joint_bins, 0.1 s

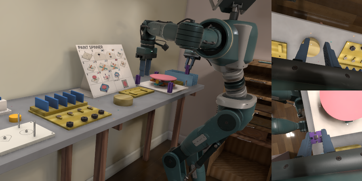R joints 54 84 -59 129 -74 69 -51, 324 -243 153, 0 48 -88, 100 1 0, 23. L joints 81 99 -77 134 94 -92 36, 280 382 179, 0 0 -100, -1 100 0, 34. Torso joints 391. Base. Camera -315 1342 389, 53 -81 -25, -81 -57 10

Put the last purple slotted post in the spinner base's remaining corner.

124 129 125 128 125 123 125 28 128 128 128 128 128 128 128 78 128 128 128 128
